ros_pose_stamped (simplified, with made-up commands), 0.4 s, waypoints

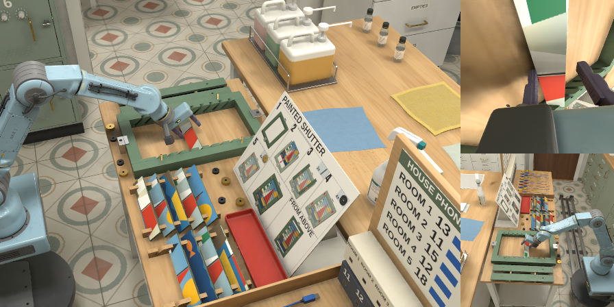R 671 -31 858, 53 -2 -84, 84 -2 54, 57. Base. Camera 329 -1312 1968, 28 69 -67, 93 -36 2
pose: {position: {x: 0.6713, y: -0.0314, z: 0.8583}, orientation: {x: 0.688, y: 0.670, z: 0.192, w: 0.202}}
gripper: {position: 0.0567}
base: {forward: 0.0000, left: 0.0000, turn_left: 0.000}

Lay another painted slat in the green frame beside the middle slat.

pose: {position: {x: 0.6521, y: -0.0314, z: 0.8820}, orientation: {x: 0.699, y: 0.681, z: 0.150, w: 0.157}}
base: {forward: 0.0000, left: 0.0001, turn_left: 0.000}
